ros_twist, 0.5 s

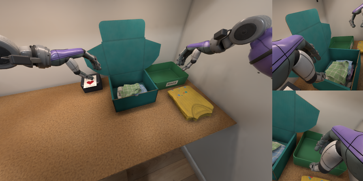R 593 -228 225, -1 34 -94, 98 19 6, 33, tips 15 23 124, 21 71 125, 4 71 125, -13 72 121. L 501 173 248, 13 -46 -88, -84 42 -34, 35, tips 15 -22 124, 21 -72 125, 4 -72 125, -13 -73 121. Base. Head 0 46. Camera 186 0 464, 70 0 -72, 0 -100 0

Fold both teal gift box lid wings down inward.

right_twist: {linear: {x: 0.083, y: 0.016, z: 0.047}, angular: {x: 0.32, y: 0.03, z: -0.15}}
right_gripper: {position: 0.033}
right_thumb: {thumb_x: 0.000, thumb_y: 0.000, thumb_z: 0.000}
right_index: {index_x: 0.000, index_y: 0.000, index_z: 0.000}
right_middle: {middle_x: 0.000, middle_y: 0.000, middle_z: 0.000}
right_ring: {ring_x: 0.000, ring_y: 0.000, ring_z: 0.000}
left_twist: {linear: {x: 0.021, y: 0.077, z: 0.030}, angular: {x: -0.34, y: 0.15, z: 0.51}}
left_gripper: {position: 0.035}
left_thumb: {thumb_x: 0.000, thumb_y: 0.000, thumb_z: 0.000}
left_index: {index_x: 0.000, index_y: 0.000, index_z: 0.000}
left_middle: {middle_x: 0.000, middle_y: 0.000, middle_z: 0.000}
left_ring: {ring_x: 0.000, ring_y: 0.000, ring_z: 0.000}
cmd_vel: {linear: {x: 0.000, y: 0.000}, angular: {z: 0.000}}
head: {pan: 0.00, tilt: 0.00}
